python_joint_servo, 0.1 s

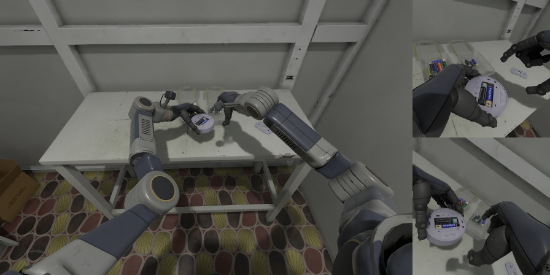R joints 44 62 -68 90 38 -58 37, 642 -169 154, 28 18 -94, 95 6 30, 49, tips 16 5 123, 15 93 125, 6 43 74, -10 40 66, -21 39 60. L joints -28 65 55 41 9 -74 -17, 657 -87 110, -27 -70 -66, -93 36 0, 89, tips 15 4 125, 21 -101 124, 4 -100 125, -12 -91 121, -27 -92 108. Torso joints 575. Camera 114 -16 597, 68 -12 -72, -17 -98 0
right.servo_j([0.763, 1.080, -1.195, 1.573, 0.655, -1.018, 0.647])
right.gripper.move(0.049)
right.move_thumb(0.016, 0.005, 0.123)
right.move_index(0.015, 0.093, 0.125)
right.move_middle(0.006, 0.043, 0.074)
right.move_ring(-0.010, 0.040, 0.066)
right.move_little(-0.021, 0.039, 0.060)
left.servo_j([-0.486, 1.131, 0.954, 0.714, 0.155, -1.289, -0.289])
left.gripper.move(0.089)
left.move_thumb(0.015, 0.004, 0.125)
left.move_index(0.021, -0.101, 0.124)
left.move_middle(0.004, -0.100, 0.125)
left.move_ring(-0.012, -0.091, 0.121)
left.move_little(-0.027, -0.092, 0.108)
torso.move(0.575)

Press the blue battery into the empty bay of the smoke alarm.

right.servo_j([0.800, 1.030, -1.179, 1.560, 0.574, -1.034, 0.751])
right.gripper.move(0.040)
right.move_thumb(0.015, 0.009, 0.116)
right.move_index(0.015, 0.084, 0.116)
right.move_middle(0.006, 0.043, 0.075)
right.move_ring(-0.010, 0.040, 0.067)
left.servo_j([-0.556, 1.122, 0.949, 0.755, 0.109, -1.181, -0.174])
left.gripper.move(0.074)
left.move_thumb(0.018, -0.033, 0.126)
left.move_index(0.020, -0.074, 0.126)
left.move_middle(0.004, -0.084, 0.125)
